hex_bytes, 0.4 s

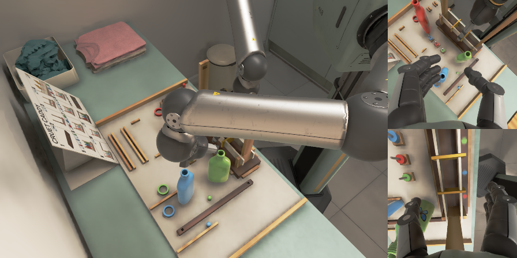R 128 806 603, -7 99 10, 82 0 57, 126, tips 0 -75 145, 23 74 146, 0 74 147, -23 75 146. L -2 639 421, 15 84 52, 97 -2 -24, 46, tips 0 33 144, 23 -31 146, 0 -31 146, -23 -32 146. Base. Camera 949, -1 80 60, 100 1 0

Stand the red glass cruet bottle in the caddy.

87175D7918157CC8621FE8008A680580077280680077180680076D809800800800800800800A04800800800800800800800800800800800800800800800
